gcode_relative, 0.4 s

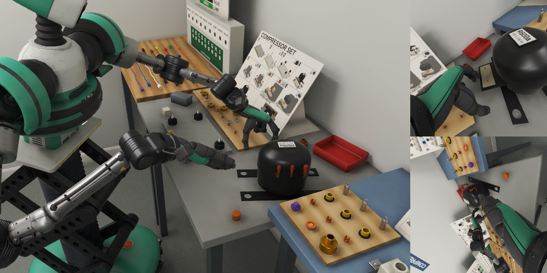R 522 -75 1053, 35 90 25, 40 9 -91, 29, tips 55 104 75, 27 143 97, 4 153 102, -17 145 98, -40 123 85. L 606 168 865, 12 -18 -98, -89 -46 -3, 77, tips 14 -1 124, 23 -94 125, 6 -92 125, -10 -40 66, -21 -39 59. Base. Camera 667 -755 1485, -21 81 -55, 97 25 -1

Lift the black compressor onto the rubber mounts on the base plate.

T2 G91 G1 X2.6 Y6.1 Z15.1 A0.0 B0.0 C-0.5 S96.0
T2 M100 (thumb) 0.3 12.5 -0.5
T2 M100 (index) 0.0 -12.4 -0.5
T2 M100 (middle) 0.1 -13.3 0.0
